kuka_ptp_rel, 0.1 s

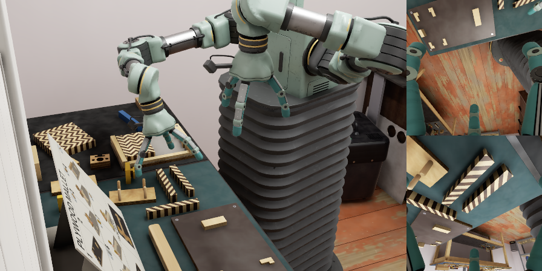R joints 81 17 -81 90 -117 100 45, 485 23 81, -14 28 -95, -99 6 16, 142, tips 0 -98 137, 84 49 137, -84 49 137. L joints 128 50 -102 98 -111 130 -89, 451 297 322, 0 0 -100, 0 -100 0, 142, tips 0 82 147, 71 -41 147, -71 -41 147. Torso joints 349. Base. Camera 1146 1043 812, -53 -70 -47, -80 60 0

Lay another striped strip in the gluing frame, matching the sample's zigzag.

R: PTP_REL {A1 -0.11, A2 -3.19, A3 0.48, A4 -3.71, A5 -1.90, A6 -0.53, A7 5.18}
